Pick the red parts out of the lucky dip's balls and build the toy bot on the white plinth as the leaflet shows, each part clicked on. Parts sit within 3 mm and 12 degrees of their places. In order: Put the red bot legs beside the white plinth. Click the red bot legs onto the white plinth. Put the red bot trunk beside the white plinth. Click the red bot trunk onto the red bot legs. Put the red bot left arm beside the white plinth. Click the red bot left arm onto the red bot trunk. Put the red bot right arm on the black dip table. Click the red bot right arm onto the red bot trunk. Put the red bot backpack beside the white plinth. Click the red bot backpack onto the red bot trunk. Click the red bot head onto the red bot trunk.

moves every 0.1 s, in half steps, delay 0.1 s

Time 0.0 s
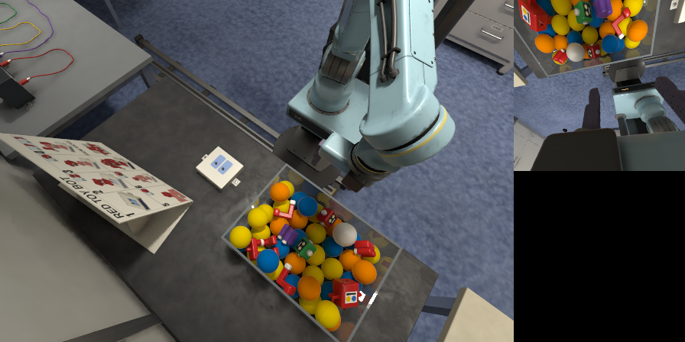C566 R546613293500600499424501565072e555551374

hold
B500505500
B500518500
B500533500
B500543500
B500545500
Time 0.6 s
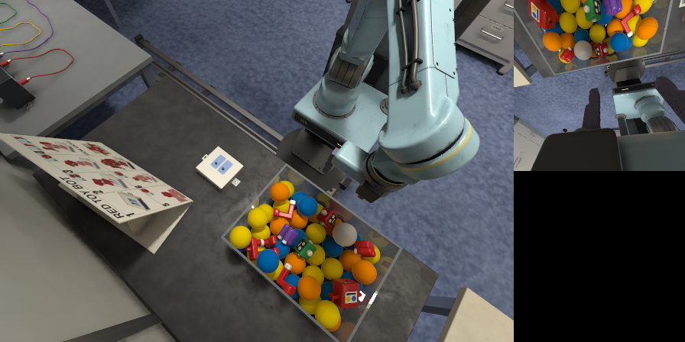C566 R554613287500600499424501565072e561551370

B500537500
B500522500
hold
hold
hold
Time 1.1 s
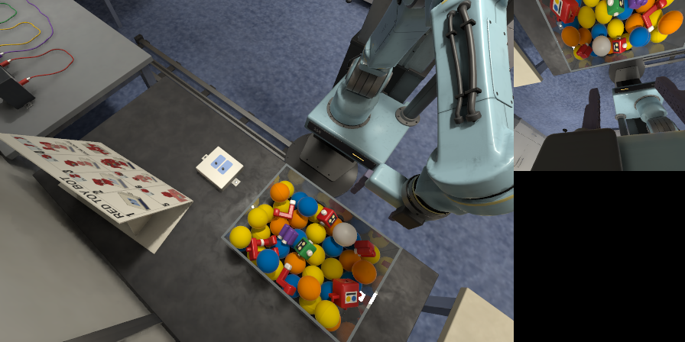C566 R564613278500600499424501565072e573551359

hold
hold
R479516496499500498494
R458534493500498497500
R434552489501496494500
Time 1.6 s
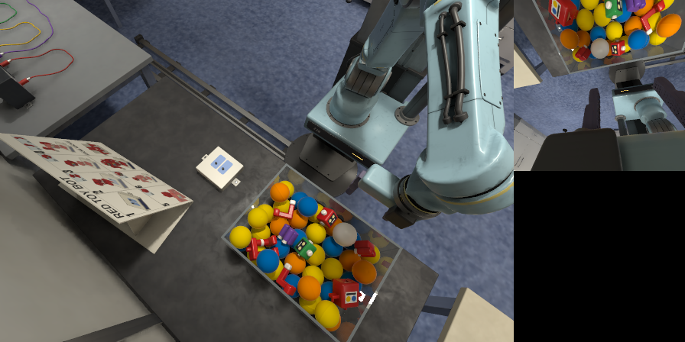C566 R561615278501600498424501565066e572551359

R421564485498494494500
R409572484496492493500
R408574482497492490500
R408574482497492490500
R406576483497492490500
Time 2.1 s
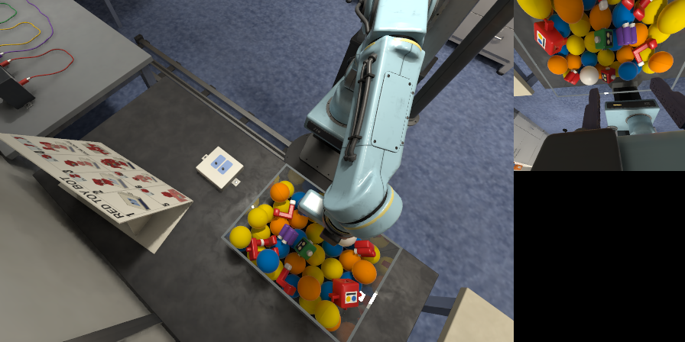C566 R538634273508600497420508559066e558559352

R412570484496494493500
R416566486498494494500
R433552487498496494500
R452538492
R478518495
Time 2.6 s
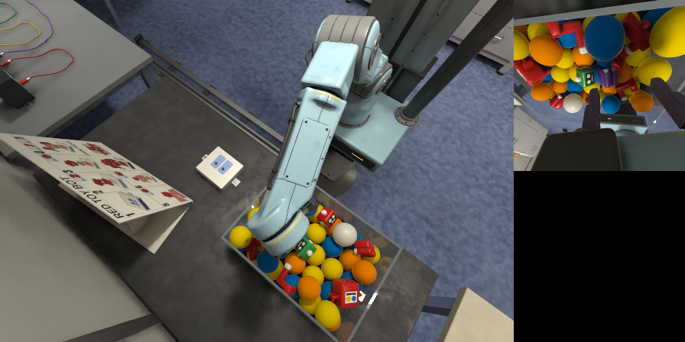C566 R516651270515599496418515555066e541574343

hold
R500500500
hold
R501500502501498502460
R508506506504486512500
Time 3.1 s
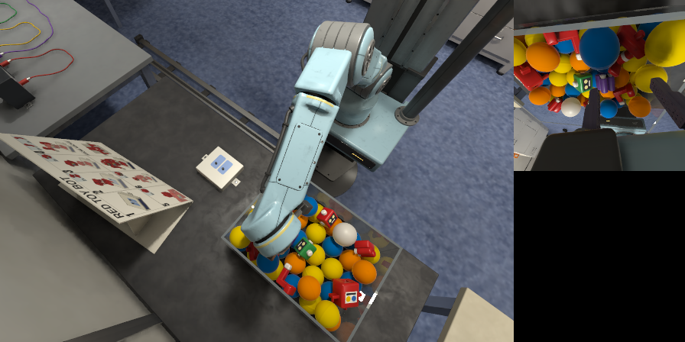C566 R514653269515599496417515555066e539576342

R516510510510474525500
R521512514520460538500
R518514516529450546500
R520516518536446548500
R517514517540450542500
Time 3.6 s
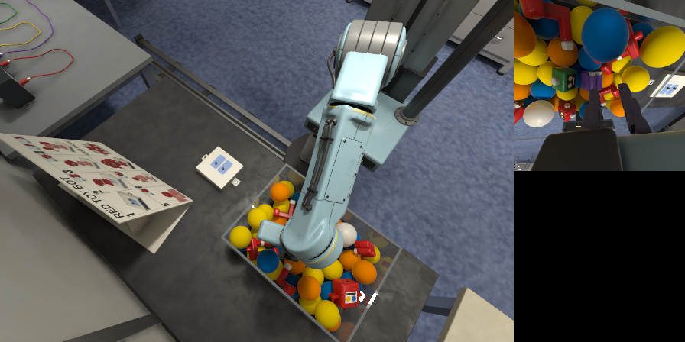C566 R519656273483598513405480523026e549573338

R511516514535462533500
R502518512525474521500
R499512508514486511500
hold
hold
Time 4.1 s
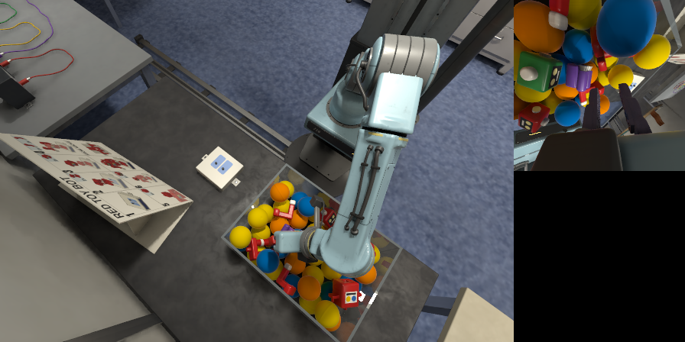C566 R521660276457586527410458491026e560574331

hold
R496516493
R490532485
R484544490e479530481
R480544501503500500500
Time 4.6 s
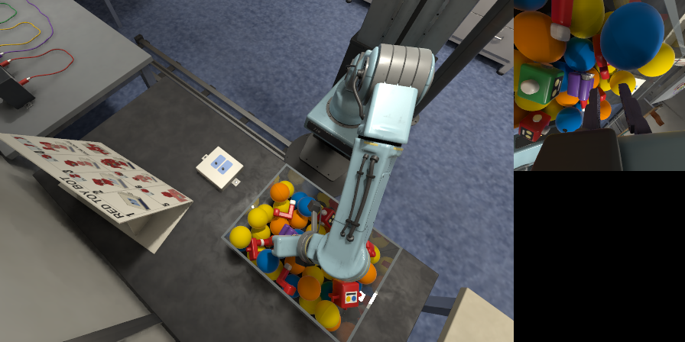C566 R519664274457586527410458491026e560577328

R481540508
R484534508500500500500
R488526510
R491518508500500500474
R491508502500500500500
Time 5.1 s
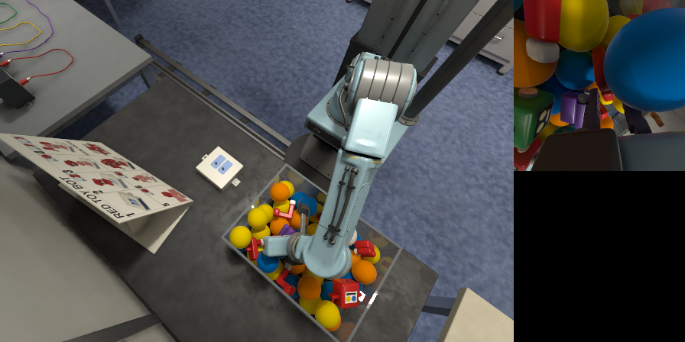C566 R515674276457586528410458490026e555582326

R490500500
hold
R496496501
R503488507
R511474517
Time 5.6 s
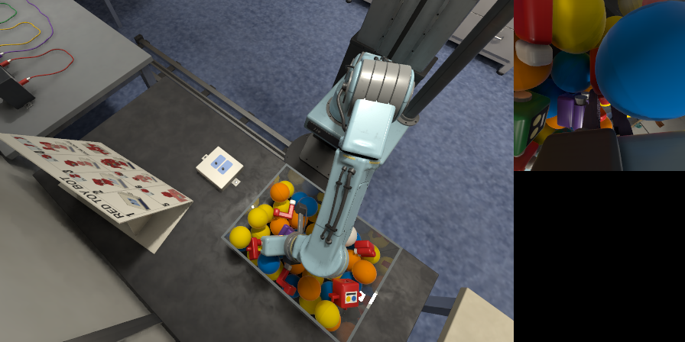C566 R514674276457586528410458490013e554582326

R518452522
R519436523
R515424519
R512420511
R508432506
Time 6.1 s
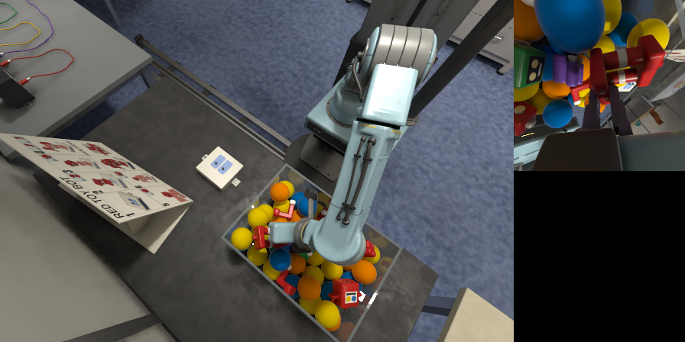C566 R518658281457586528410458491013e559572334

R507448505
R503472503
R500492500
hold
hold
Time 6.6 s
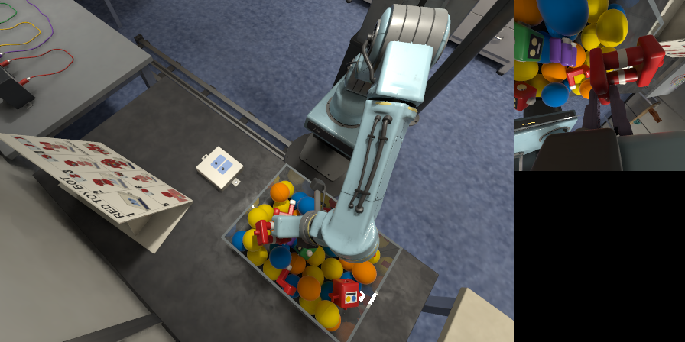C566 R519648282457586528410458490013e562567338

R485500523494506499500
R468500547490514498500
R450500572483526495500
R440502585478536492500
R436502593476544489500e460474571
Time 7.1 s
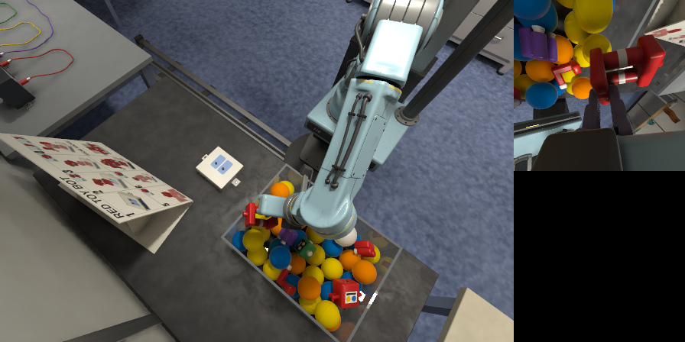C566 R511649293463589526409460507013e559563345

R436502596476550489500
R438502592477554488500
R441500589477556485500
R441500589479560484500
R441502586482562484500
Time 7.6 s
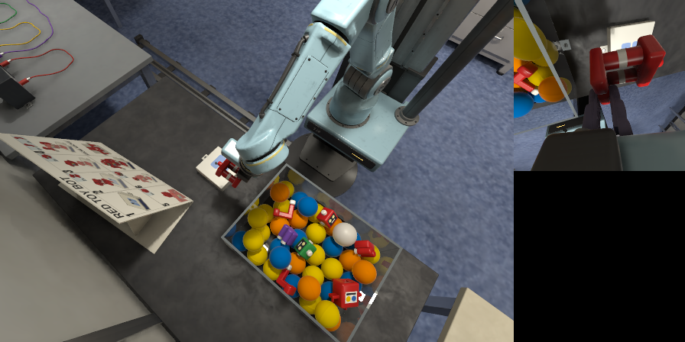C566 R493649319486598517422478559013e549558362

R440504585485562481500
R440510588488562479500
R442522584492562478500
R442536584497562477500
R444550580499558477500
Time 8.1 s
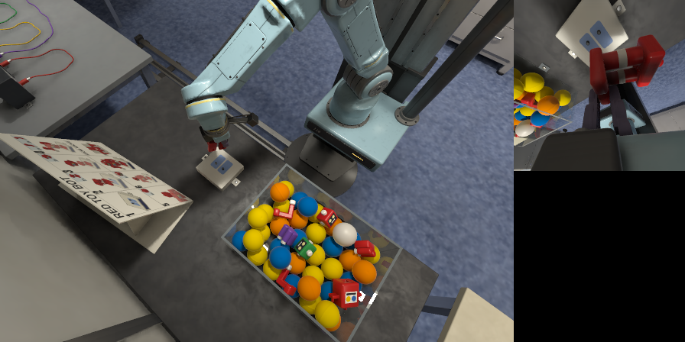C566 R477653343512599506467498594013e536561373

R447562577501554479500
R447570577504548479500
R448574573505542481500e423568532
R462574554504532486500e436562526
R477570535502520493500
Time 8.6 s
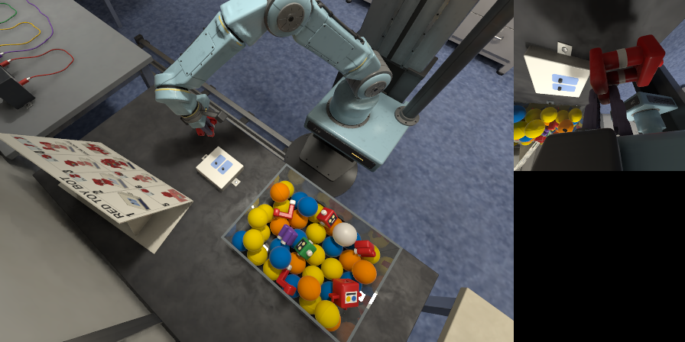C566 R462671364532595499512497599013e516577380

R491556515500508497500
R497540505
R500524500
R500514497
R500506500
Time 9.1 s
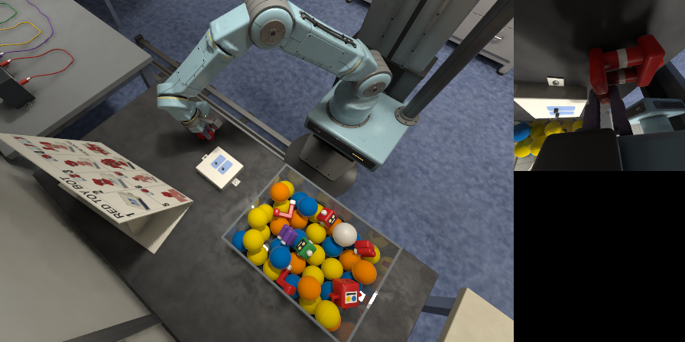C566 R461683367534594497518497598013e508586382

R500502500
hold
hold
R500500500500500500510
R500500500500500500509
hold
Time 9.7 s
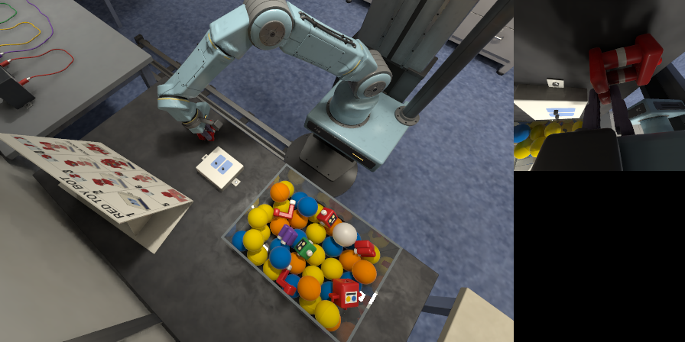C566 R461684367534594497518497598019e508587382

hold
R496490498
R489470496
R488462502495488504500
R497466518488468510500
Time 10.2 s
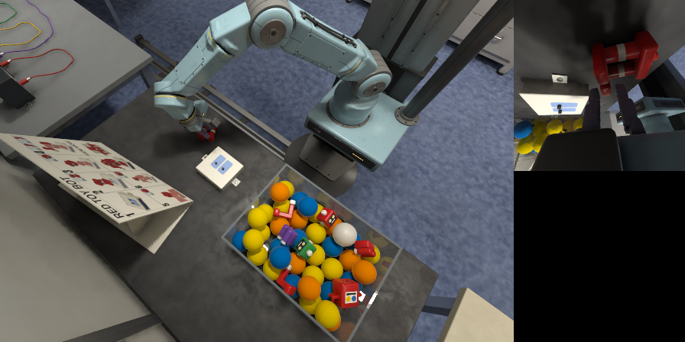C566 R459679366534594497517497599022e508586382

R507476533480448514540
R515490537475432520540
R516500536475424523540
R517502533476422525531
R517504533480420526500
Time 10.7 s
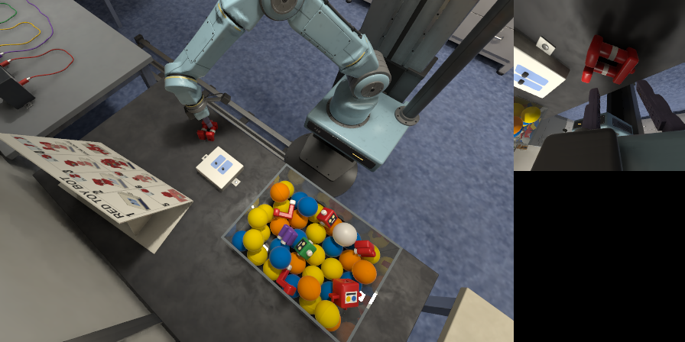C566 R462676375520598494459514590056e514576393

R517504533483420527500
R518504532486422527500
R518506535489424527500
R518508532493434523500
R513514525495452517500
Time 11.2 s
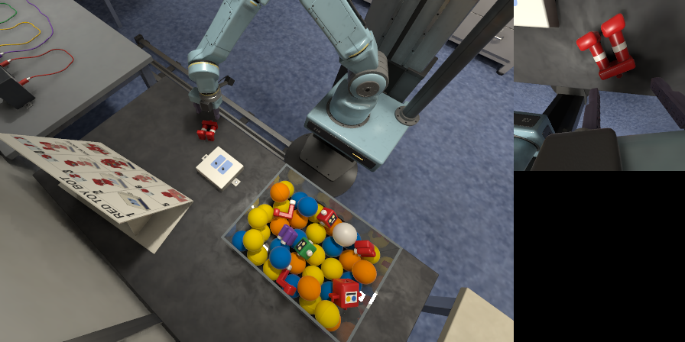C566 R466677384502599488407506536067e521569408

R508512516498472510500
R504506507498488504500
R500502500
hold
hold
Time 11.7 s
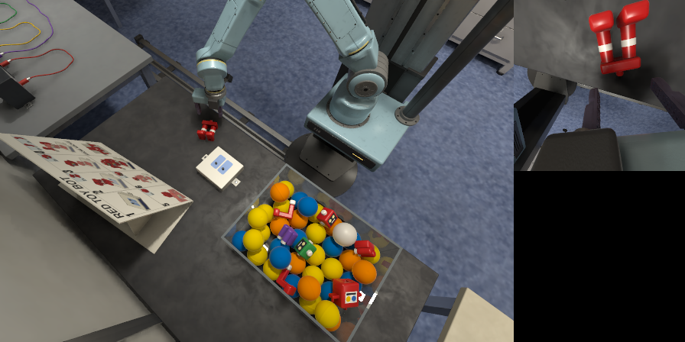C566 R468679387497599487402500518067e522569414

R499516483
R495532468
R496540473
R498536488501498502500
R499530496
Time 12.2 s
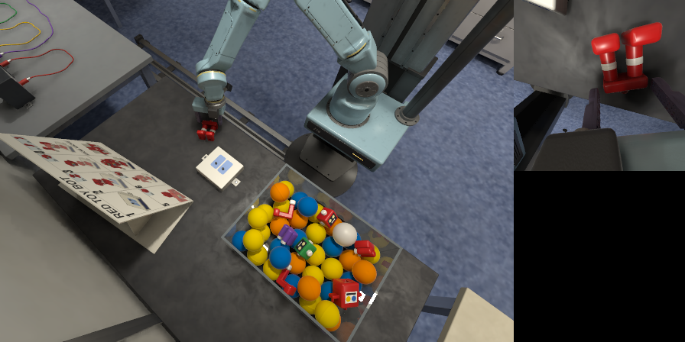C566 R467686382498599487402500518067e518572410

R497522497500500500460
R494512499500502500460
R491504502500500500460
R494500499500500500460
R498496501500500500490
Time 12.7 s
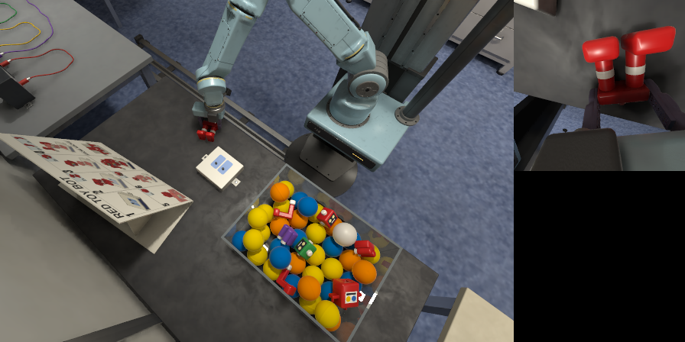C566 R466690382497599487402500517055e515576409

R500474500500500500490
R500452500500500500490
R500438500
R500440500
R500462500
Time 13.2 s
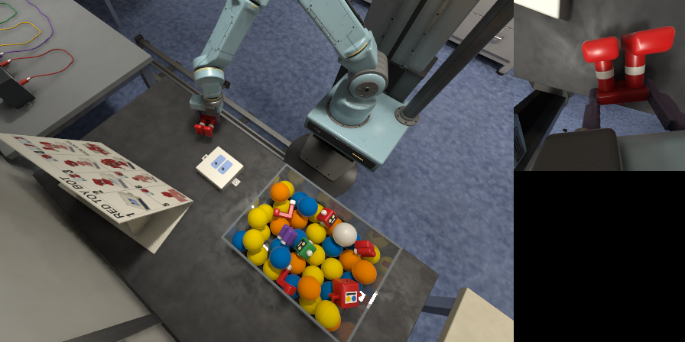C566 R466679382497599487402499518055e520571410

hold
hold
R500500500
R500498497500498503500
R500492487496484508500
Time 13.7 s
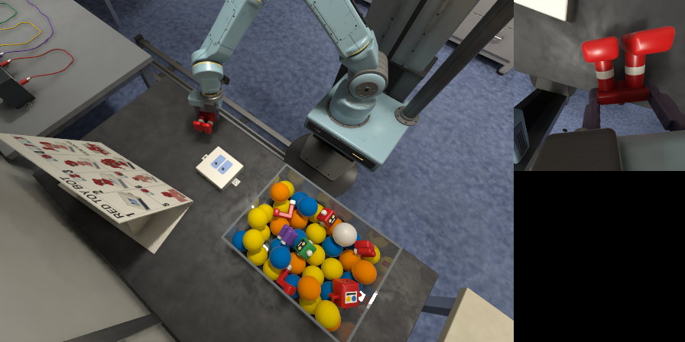C566 R466676381497599487402500517055e522568410

R500486474494468518500
R498482466497450528500
R497480461501436536500
R497480461506430542500
R497480464510430544500
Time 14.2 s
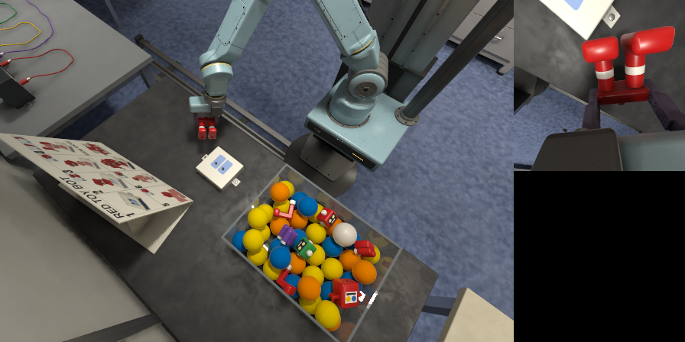C566 R465671373481596481406476475055e526565411

R497482461514430545500
R496482467515430547500
R496480467515432547500
R498482468515436547500
R498484468514442545500
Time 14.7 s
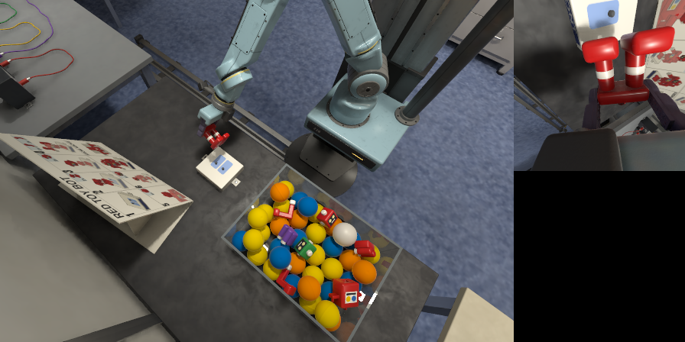C566 R464666364455585472459452422055e532560404

R497482471511448542500e519492435
R496482470511448545500e511498453
R496480467512446552500
R498478463510444559500
R498474460506446565500
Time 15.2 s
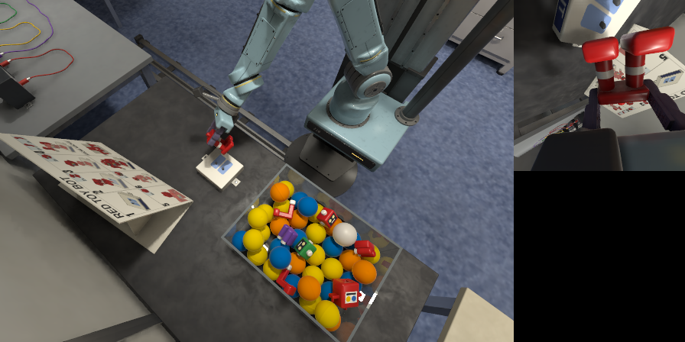C566 R464661354439564453526460412055e537558387

R499474457504450569500
R501474450504454571500
R499482452502462568500e450540492
R500504459497474554500
R500526472497486534500
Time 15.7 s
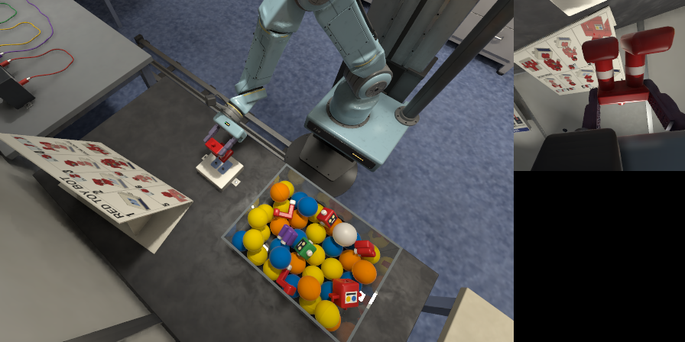C566 R464655342435526428574498433055e529564382

R500536484497494515500
R501534494
R500526500
R500518500
hold
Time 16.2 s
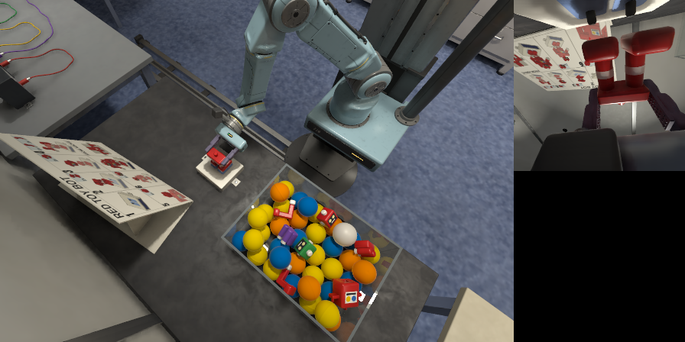C566 R464663340436517425576505436055e518574380

hold
hold
R498504504
R498508507
R498508507
R500506503
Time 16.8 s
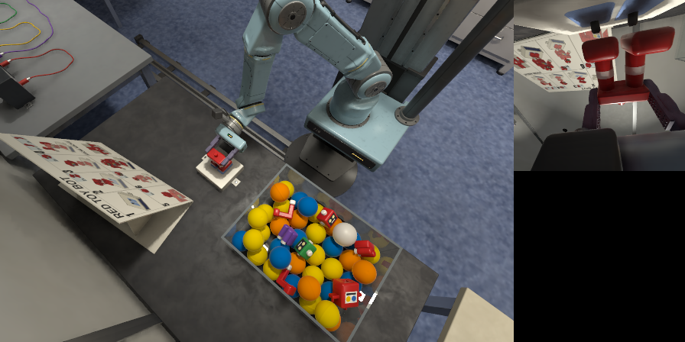C566 R464665340436518425576505436055e516576380

R500508500
R500510500
R500510500
R500510500
hold
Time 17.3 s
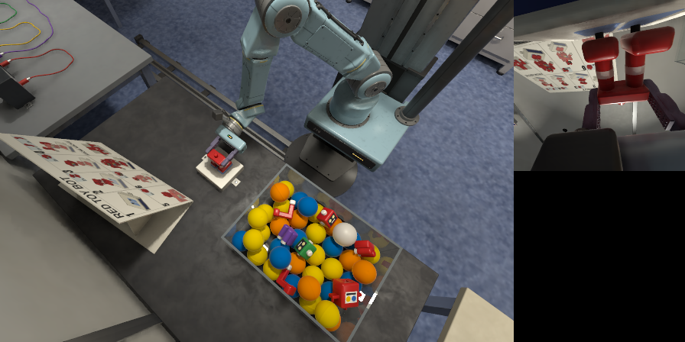C566 R464667341436517425576505436055e515578381

hold
hold
R500508500499500498500
R500516500
R500520500
R502522499
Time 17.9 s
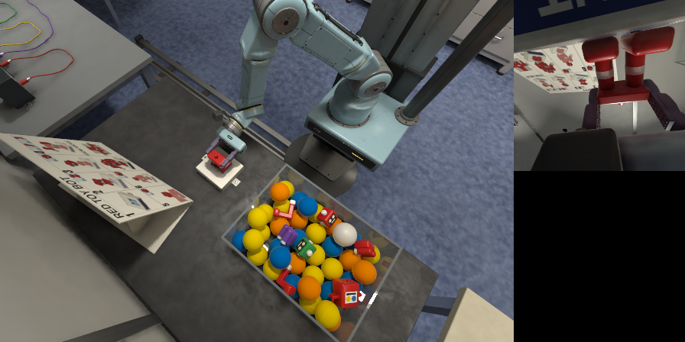C566 R464668341436516425576504436055e513579381

R500522500
R500520500
R500510500
R500500500
R500498500
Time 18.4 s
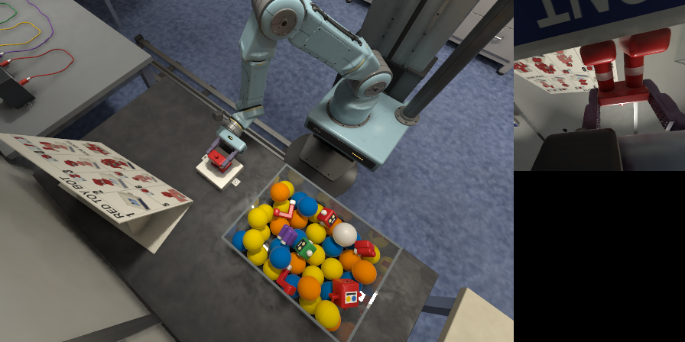C566 R464668341436516425577503436055e513580381

hold
hold
R500500500500500500500
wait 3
R500500500500500500510
R500500500500500500509
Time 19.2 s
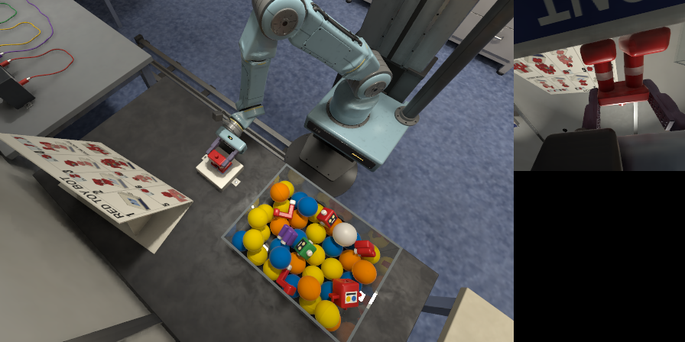C566 R464668341436517425577503436055e513579381

hold
hold
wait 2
R504480505503500500500
R508458506503500500505
R522446489505502493500
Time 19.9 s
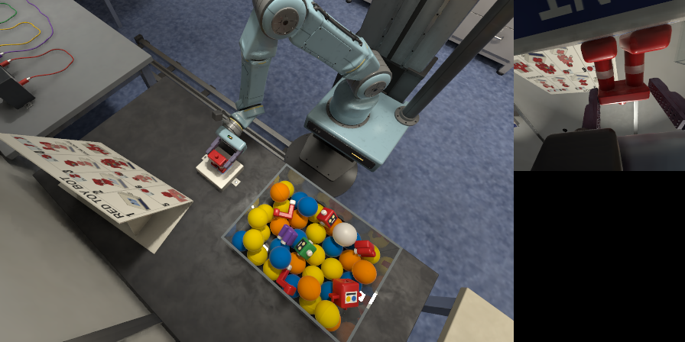C566 R464667341436517425577504436064e515578381

R536446465508502481500
R552450440510502471500
R557458428513504466500
R557468425515506462500
R554472430517508460500
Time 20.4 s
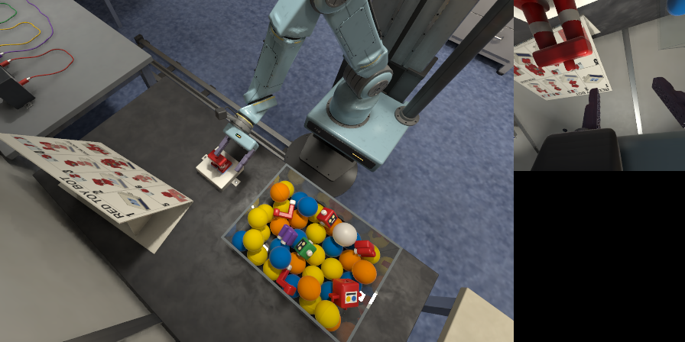C566 R475653330440535428575494434069e537560375

R551476436517508460500
R547482441517510463500
R544490446516510466500
R542494447518510468500
R541496449518512468500
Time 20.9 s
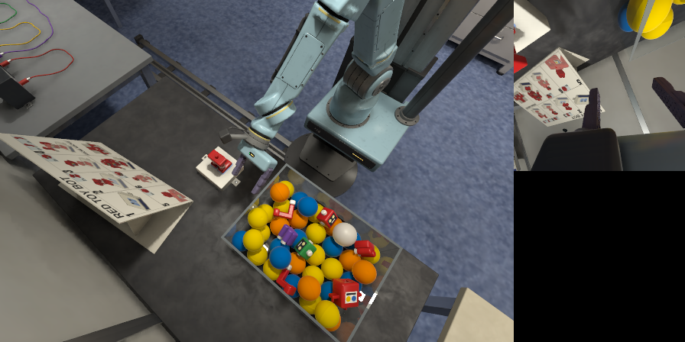C566 R488647312452564440565480427069e555551374

R536498453517512470500
R534502457516512472500
R539502456516512472500e467516498
R547502446519514469500e474520475
R553504436524516463500e472528456
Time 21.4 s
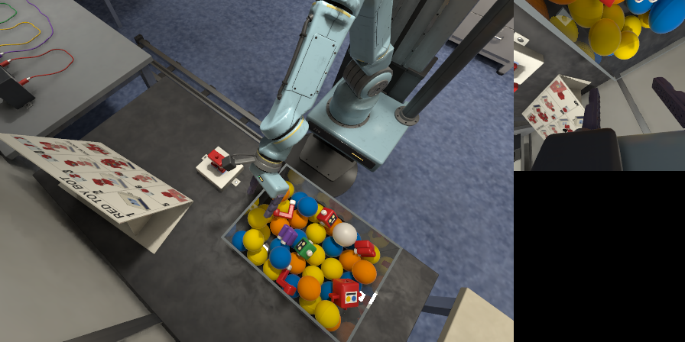C566 R498647299467583456549475417069e549553376

R555504432527520460500e469536440
R563502428530522460500
R564502427532524461500
R563502425534524462500
R562502427533522465500
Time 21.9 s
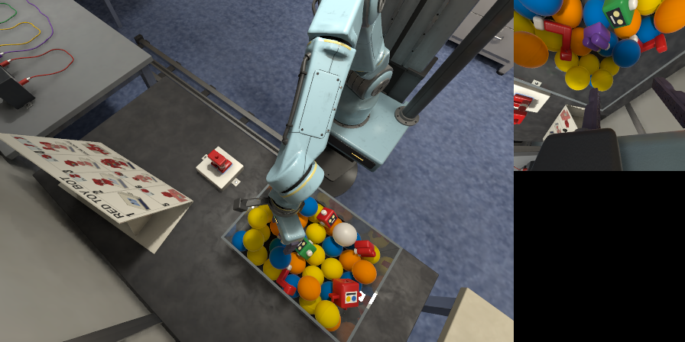C566 R515648280495598483525485404069e542563359

R562498427533522471500
R557498430529520476500
R554498433528516477500
R547500441523514481500
R539504453517510486500
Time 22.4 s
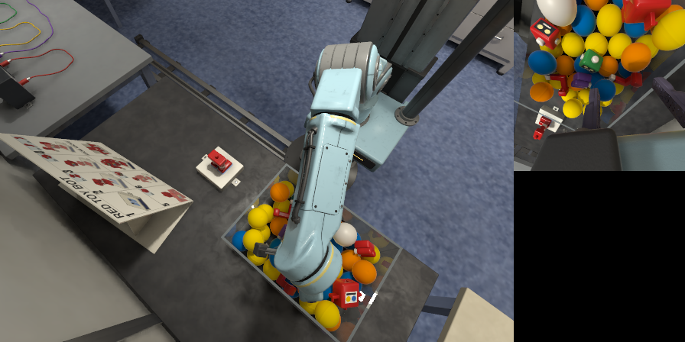C566 R531647260521597511505510401069e543583332

R532502463514508491500
R528502464514506491500
R530504460512506490500
R530514470511506491500
R530530486509506495500
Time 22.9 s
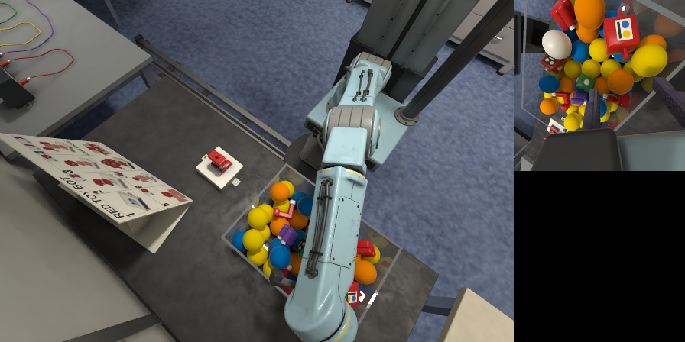C566 R540648249532592522499524403069e549603315

R522528495507504496500
R510512500
hold
hold
R501502502
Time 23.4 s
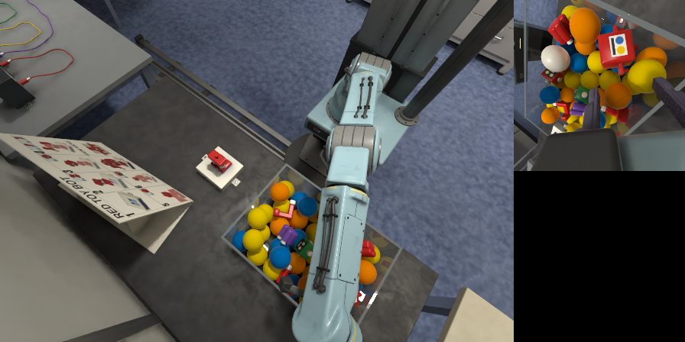C566 R545653247535590526497529404069e552609312

R517512505497502503500
R533522509493504504500
R540536511491506502500
R533548509491506502500
R525546508494504502500
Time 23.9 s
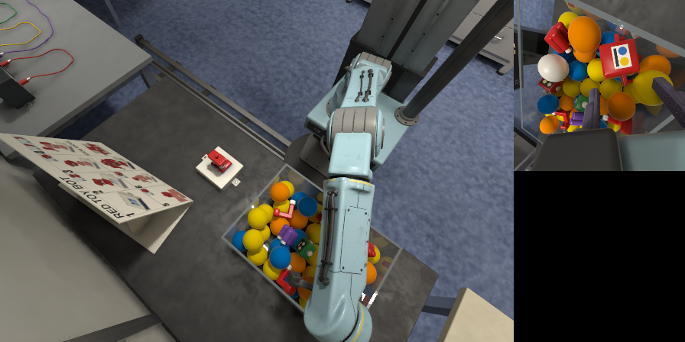C566 R551658248535591521494525403069e550600317

R516536507
R511528504
R507522505500500500460
R504512499500500500460
R499506493500500500460
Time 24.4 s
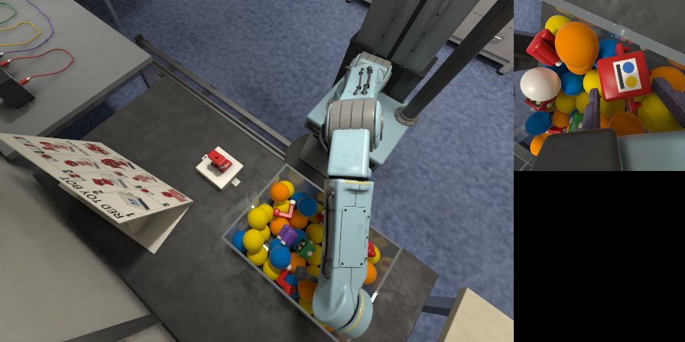C566 R555668250534592518492522403065e549597319

R499504493500500500490
R500500497500500500490
R502488499498500501490
R502472499
R500450503
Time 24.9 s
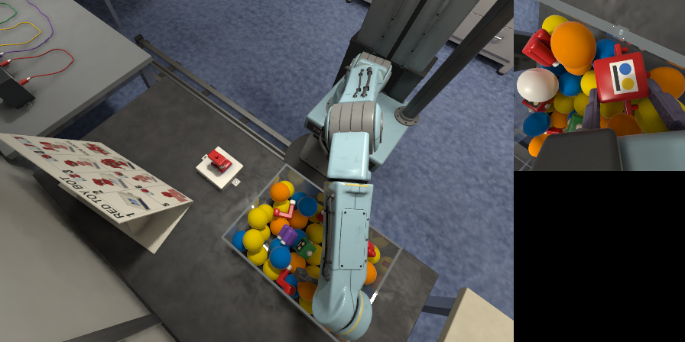C566 R555667249534592518492522403057e549598318

R495436507
R490426513
R489426514
R490436513
R492450512
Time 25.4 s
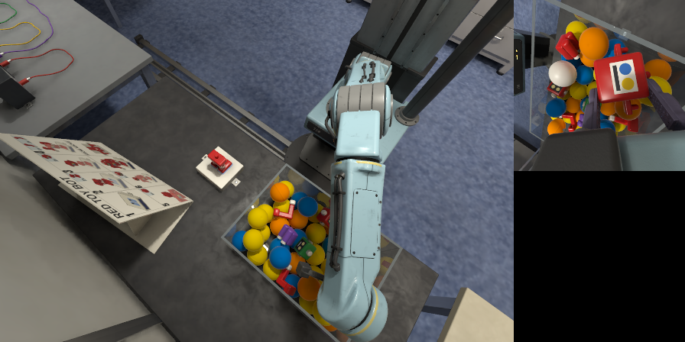C566 R553650251534592518492521403057e550590322

R495474507502500499500
R498490501
hold
hold
R482498520501512502500
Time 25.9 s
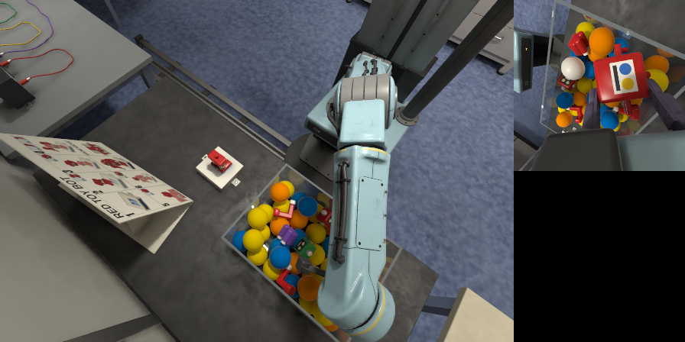C566 R552643253534592518492522403057e551588324

R464496542503524503500
R448490563504538505500
R440490575508552506500
R435488581509562505500
R435488579508566504500
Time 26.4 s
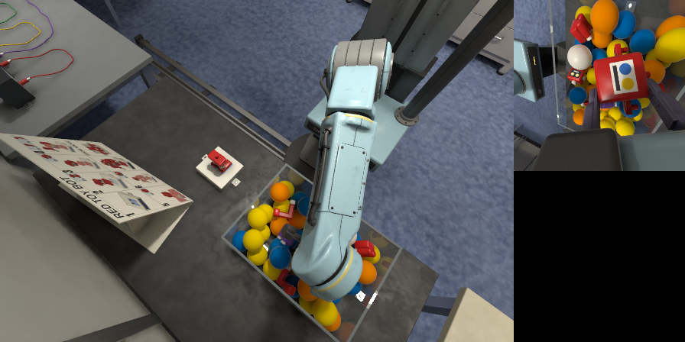C566 R542642265535593512465525410057e546577336

R435490576510568502500
R438490573513570500500
R442492571513574497500
R443494570512574496500
R445494565512574493500
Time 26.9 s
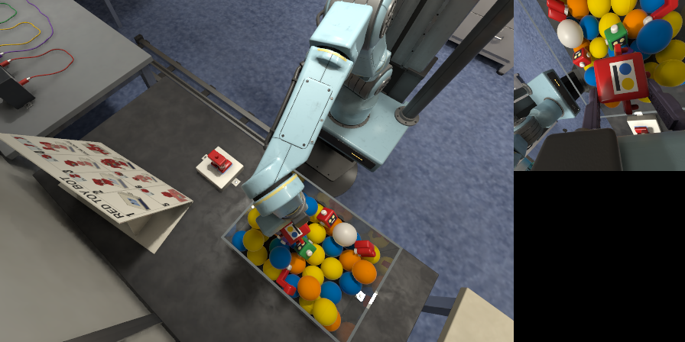C566 R525639286538593496417532454057e545564355

R447496564514574489500
R447498564514576486500
R445498563516576485500
R447498561516574482500
R448498560514574479500
